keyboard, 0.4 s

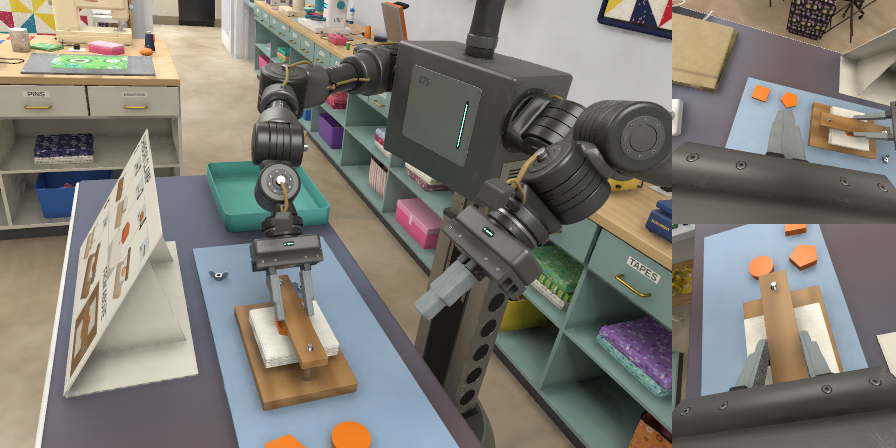R -14 531 677, 23 75 -62, -94 0 -35, 39. L 143 359 486, -66 71 -26, -36 0 93, 0. Base. Camera 628, 5 47 88, 99 -10 0

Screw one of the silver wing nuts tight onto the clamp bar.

R> w1 z23 L> z31
